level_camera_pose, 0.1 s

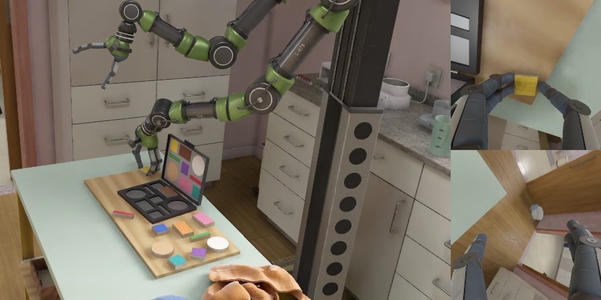R -413 531 1767, -76 64 -14, -65 -75 11, 126, tips 0 -75 146, 12 74 147, -12 74 147. L -203 839 1652, 0 100 0, -77 0 64, 38, tips 0 28 145, 12 -27 147, -12 -27 147. Camera 871, 4 41 91, 100 -9 0
R397633692424564486435425511126t500500500i500500500m500500500 L449710663500600500423500564038t500500500i500500500m500500500

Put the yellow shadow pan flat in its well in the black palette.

L449708663500600500423500564020t500495500i500505500m500505500
